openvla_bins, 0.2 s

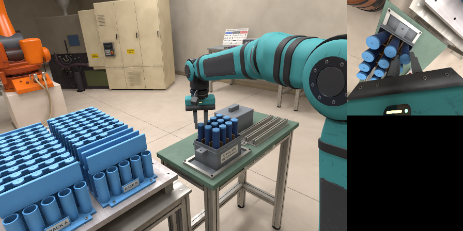R 108 39 932, 8 92 38, -99 5 10, 26. Camera 536, -8 -92 -38

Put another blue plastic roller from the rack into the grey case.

128 128 128 127 128 129 82
